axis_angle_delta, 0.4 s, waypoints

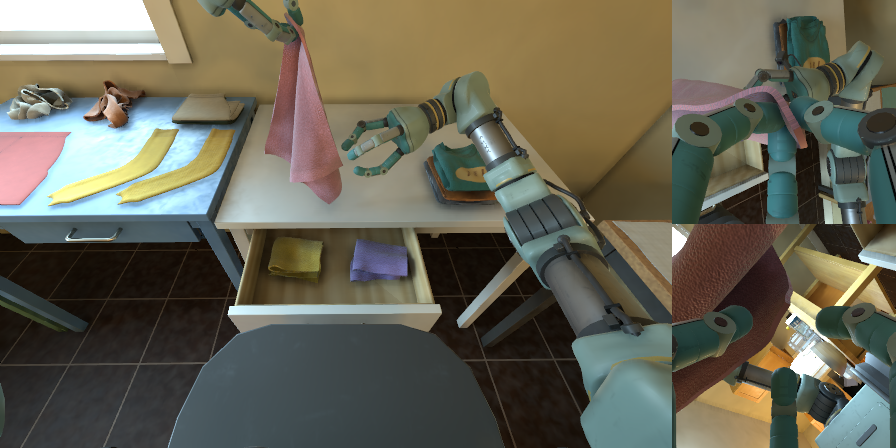R 559 -36 978, -29 89 -36, -90 -38 -22, 44, tips 0 -30 147, 26 15 146, -26 15 147. L 583 68 1186, 44 -63 -64, 37 -52 77, 2, tips 0 12 146, 5 -5 144, -6 -5 144. Base. Head 0 49. Camera 105 0 1294, 66 0 -75, 0 -100 0

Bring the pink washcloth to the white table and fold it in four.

right position: -1.6 3.6 -1.2; thumb: 0.0 0.1 0.0; index: -0.1 -0.1 0.0; middle: 0.0 0.0 0.0
left position: 0.0 0.0 0.0; gripper: 0.0; thumb: 0.0 -1.0 -0.6; index: -1.1 0.7 -0.8; middle: 1.1 0.7 -0.7
base: 0.0 0.0 0.0
head: -0.2 0.0
